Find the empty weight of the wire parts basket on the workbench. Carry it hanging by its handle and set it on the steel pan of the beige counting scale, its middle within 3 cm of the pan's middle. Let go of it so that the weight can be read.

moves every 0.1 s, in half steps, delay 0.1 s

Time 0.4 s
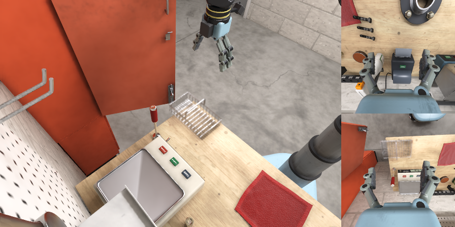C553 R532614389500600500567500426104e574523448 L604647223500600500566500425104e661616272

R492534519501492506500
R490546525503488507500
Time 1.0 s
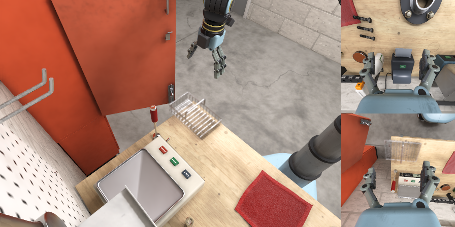C553 R529628396493600501576506435104e571536456 L604647223500600500566501425104e661616272

R492588514497478522500
R494588505496480524500
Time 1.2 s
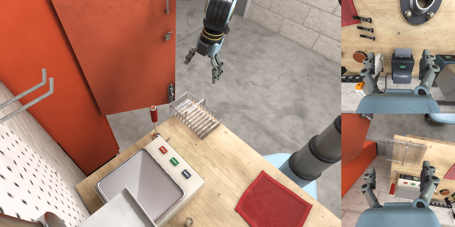C553 R528637398486599499580510441104e570547462 L604647223500600500566501425104e661616272

R496584495493482527500e519624540
R499578484492482529500e530632538
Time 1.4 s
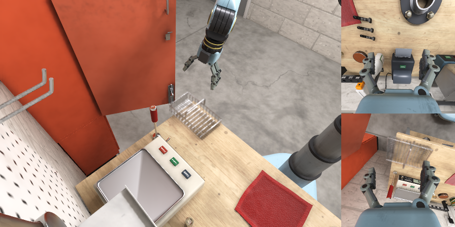C553 R527646398479598496583516447104e571559467 L604647224500600500566500425104e661616272

R502568477488484531500e537638531
R504558473490488532500e548630522
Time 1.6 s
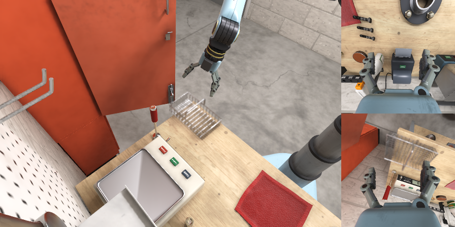C553 R527655396467594489585524452104e576579472 L604647223500600500566501425104e661616272

R506544470489492534500e555622516
R507534469487494532500
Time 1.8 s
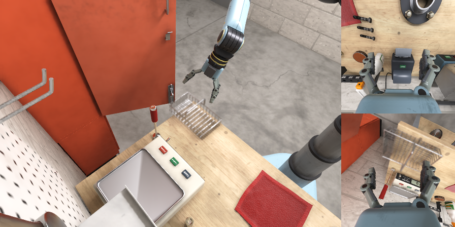C553 R527659394460590485584530454104e578585473 L604647223500600500566500425104e661616272

R507520469488496531500
R509512472491500528500
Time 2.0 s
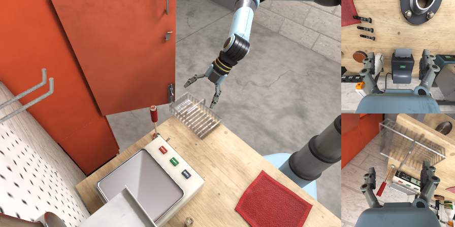C553 R528662390451585480581537454104e583596474 L604647223500600500566500425104e661616272

R508506479490502525500
R507500483492504521500
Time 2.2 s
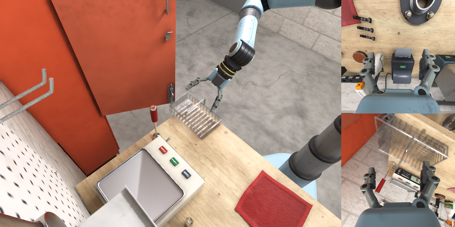C553 R528663388443579478577542453104e589606474 L604647223500600500566500425104e661616272

R506498487495504518500
R504496491496502512500
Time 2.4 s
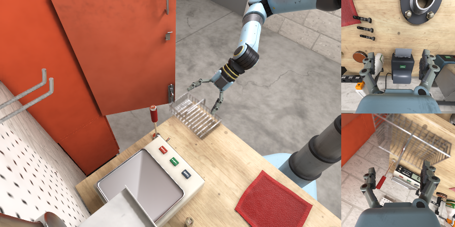C553 R529663386436573477572547450104e596616472 L604647223500600500566500425104e661616272

R503496495497500508500
hold
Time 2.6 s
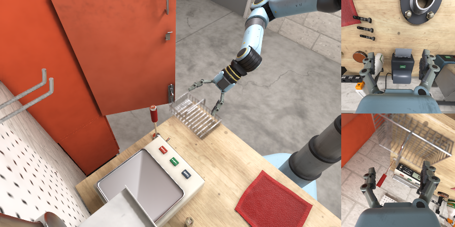C553 R529663385434571476571549450104e597617472 L604647223500600500566500425104e661616272

hold
hold
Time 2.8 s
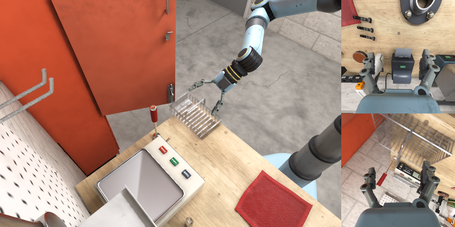C553 R529662385434571476571549449104e598617472 L604647223500600500566500425104e661616272

R498508503500500500481
R494518505500500500462
R489532512
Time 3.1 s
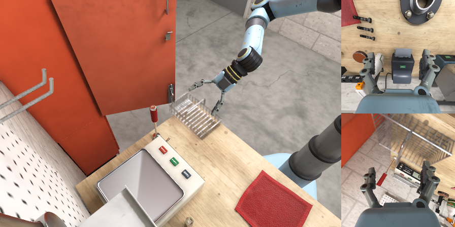C553 R529663385434571476571549449102e598617472 L604647223500600500566500425104e661616272

R485542514500500500460
R484544513500500500468
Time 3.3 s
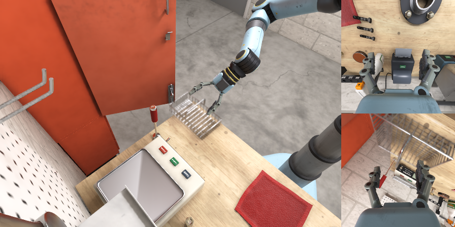C553 R528666386434571476571549449079e600619472 L604647223500600500566500425104e661616272

R486538510500500500463
R488526506
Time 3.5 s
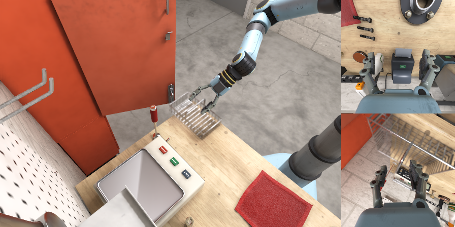C553 R526671388433571476571549449050e602622471 L604647223500600500566500425104e661616272

R492518504
hold
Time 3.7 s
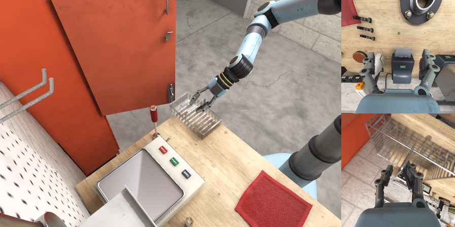C553 R525674388433571476571549449028e603624470 L604647223500600500566500425104e661616272

hold
hold
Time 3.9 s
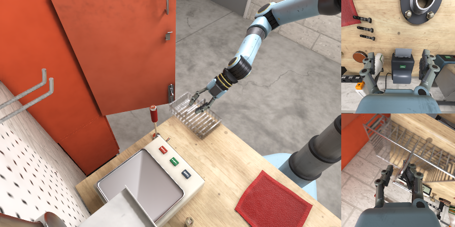C553 R524675389433571476571549449028e604625469 L604647223500600500566500425104e661616272

R502498501500500500473
hold
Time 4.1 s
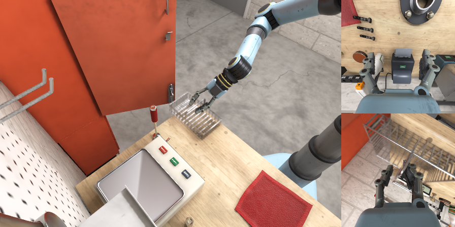C553 R524675389433571476571549449028e604625469 L604647223500600500566500425104e661616272

hold
hold
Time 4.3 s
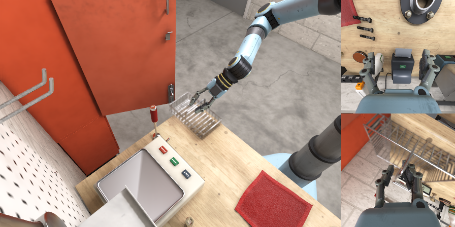C553 R524675389433571476571549449018e604624470 L604647223500600500566500425104e661616272

hold
hold
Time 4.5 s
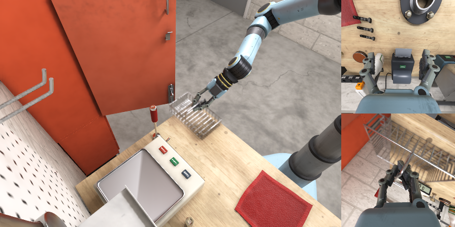C553 R524675389433571476571549449000e604624470 L604647223500600500566500425104e661616272

R500500500
hold
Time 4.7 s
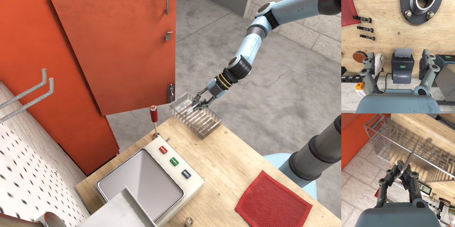C553 R524675389433571476571549449000e604624470 L604647223500600500566500425104e661616272

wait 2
R505488493
R510474485
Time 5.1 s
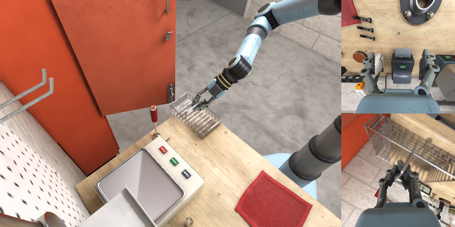C553 R524675389433571476571549449000e604624469 L604647223500600500566500425104e661616272

R515454469
R514440451
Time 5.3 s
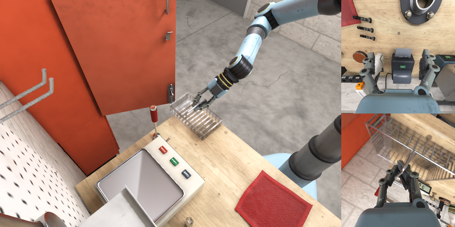C553 R525673387434571476571549449000e603624469 L604647223500600500566500425104e661616272

R513430429
R510430412498500499500
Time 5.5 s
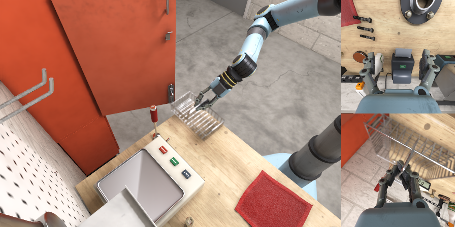C553 R526667383433571476571549449000e603627467 L604647224500600500566500425104e661616272

R503434397
R494440393500498500500
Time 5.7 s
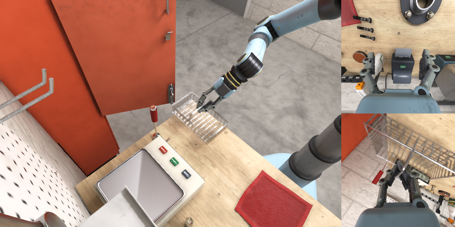C553 R527658373434571476571549449000e604641448 L604647224500600500566500425104e661616273

R481448391500498500500
R468456392
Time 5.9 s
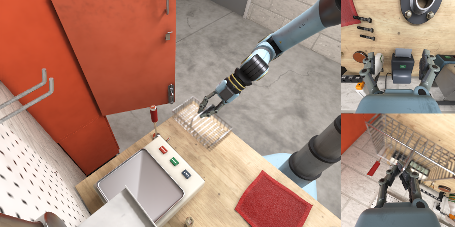C553 R527654365434571476571549449000e605645439 L604647223500600500566500425104e661616273

R453464396
R438472403
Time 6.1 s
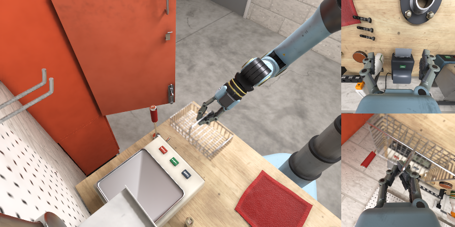C553 R523650354434571476571549449000e604650420 L604647223500600500566500425104e661616272

R425480411
R418488418500498500500
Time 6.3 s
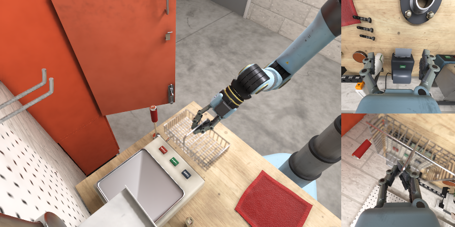C553 R517647344434571476571549449000e602649405 L604647223500600500566500425104e661616273

R413494422
R411496425
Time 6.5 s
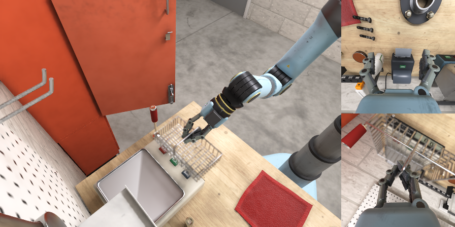C553 R506646334434572476571549450000e594643391 L604647223500600500566500425104e661616273

R412500424
R413502425
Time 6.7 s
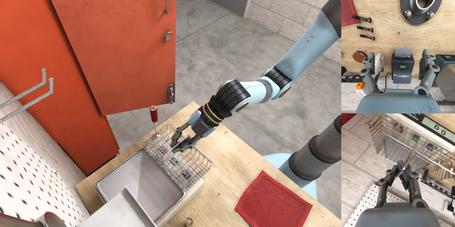C553 R500646328434572476571549450000e591640387 L604647223500600500566500425104e661616273

R419506427
R425508433
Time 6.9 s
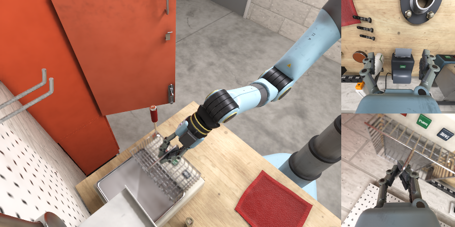C553 R491646320434572476571549450000e586633379 L604647223500600500566500425104e661616273

R438512445
R454516458
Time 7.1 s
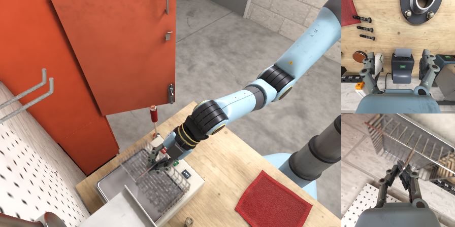C553 R483647312434572477571549449000e581625373 L604647223500600500566500425104e661616273

R468520475499500502500
R481518489
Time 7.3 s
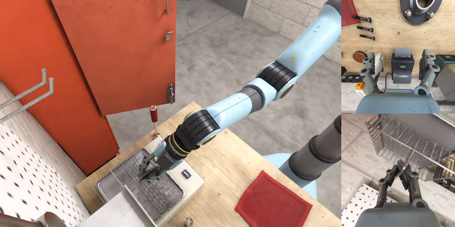C553 R478648307434571476571549449000e578617368 L604647223500600500566500425104e661616273

R491512499
hold
